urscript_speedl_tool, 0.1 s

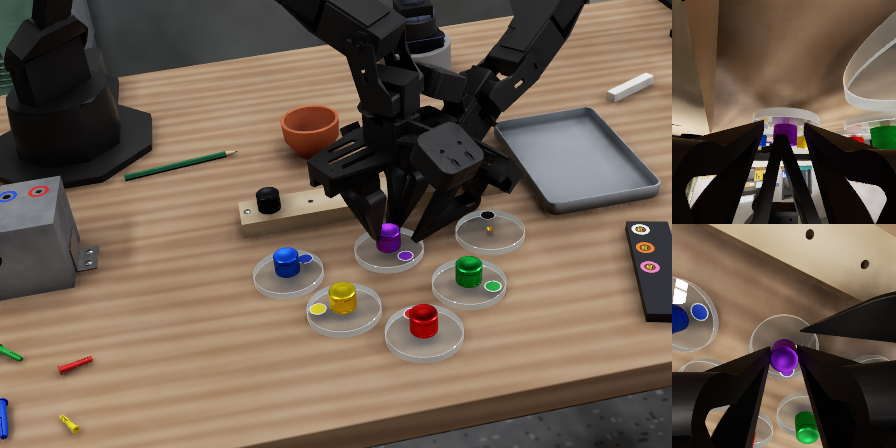R 6 507 708, -1 100 0, 80 0 61, 24. L 26 515 726, -62 59 -51, 64 0 -77, 36. Camera 1258, -5 57 82, 100 9 0

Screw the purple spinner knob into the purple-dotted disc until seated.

speedl(in_tool([0.000, 0.004, 0.001, -0.01, 0.00, 1.37]), a=5) # right
rq_move(182) # right
speedl(in_tool([0.000, 0.000, 0.000, -0.01, -0.01, 0.03]), a=5) # left
rq_move(114) # left
